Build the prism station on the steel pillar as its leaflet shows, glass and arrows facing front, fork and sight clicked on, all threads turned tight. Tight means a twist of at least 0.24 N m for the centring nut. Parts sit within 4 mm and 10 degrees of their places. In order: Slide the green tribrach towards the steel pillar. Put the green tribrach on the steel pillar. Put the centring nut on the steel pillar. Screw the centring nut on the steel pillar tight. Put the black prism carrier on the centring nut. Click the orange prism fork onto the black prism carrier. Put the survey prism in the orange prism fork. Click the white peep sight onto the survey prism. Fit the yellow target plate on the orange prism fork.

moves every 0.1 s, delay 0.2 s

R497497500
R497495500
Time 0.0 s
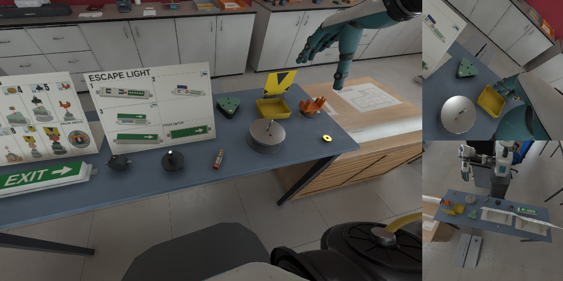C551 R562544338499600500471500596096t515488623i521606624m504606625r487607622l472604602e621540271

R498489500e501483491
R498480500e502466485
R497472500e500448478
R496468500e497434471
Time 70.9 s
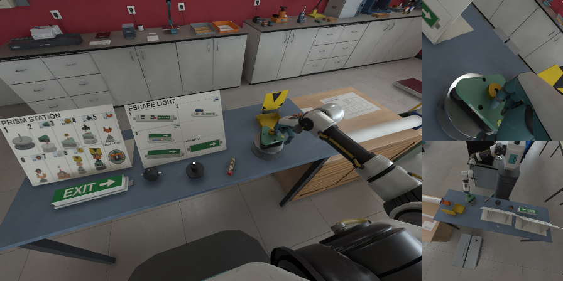C548 R579635376500600500449500586026t515515624i515569624m506543574r490540566l478539560e610587278

R488500510i500506501
R494500514i499509501
R500499516i498510501
R506499516i498509500
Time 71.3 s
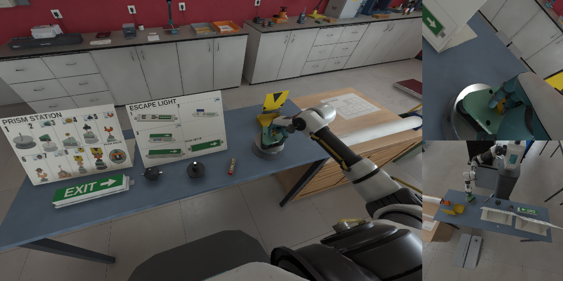C548 R574635377500600500448500586027t515516624i517572625m506543574r490540566l478539560e607594279

R512499513
R516499508i497502499
R517499501i497498499
R515498495i498496500
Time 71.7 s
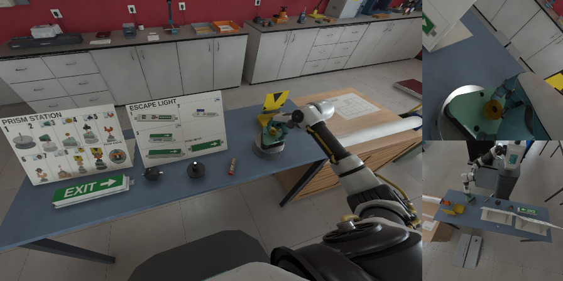C548 R577635382500600500448500585033t515516624i516584626m506543574r490540566l478539560e601598284

R511498489i499494500
R505498486i501494500
R498498484i502494500
R491499483i502492500
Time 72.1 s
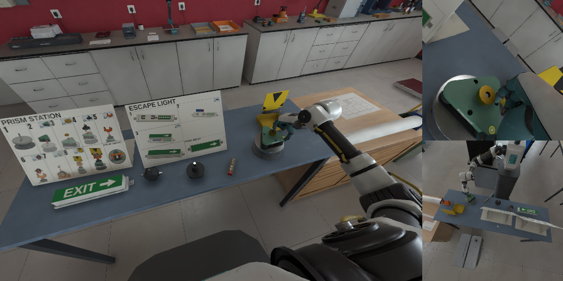C548 R582635380500600500448500586033t515516624i513584625m506543574r490540566l478539560e605594282

R484499484i502492500
R478499488i502496500
R478499496i501503501
R481500504i501507501
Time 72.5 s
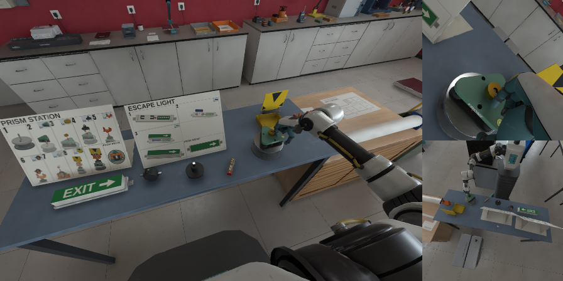C548 R579635375500600500449500586026t515515624i514570624m506543574r490540566l478539560e610587277

R487501511i501508501
R494501515i500508501
R500499516i499508500
R506499515i498508500
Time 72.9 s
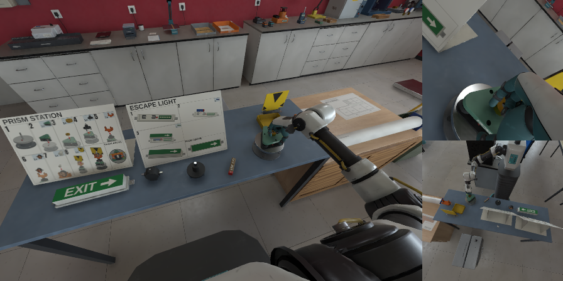C548 R574635377500600500448500586028t515516624i517573625m506543574r490540566l478539560e607594279

R512499513i498506500
R515499508i498501500
R516498502i498497500
R515498495i498495500
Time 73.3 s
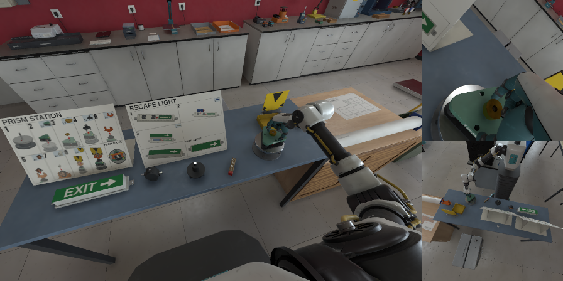C548 R577636382500600500448500585033t515516624i516585626m506543574r490540566l478539560e601599284

R511498489i499494500
R506498485i500493500
R498498484i501493500
R491498483i502492500
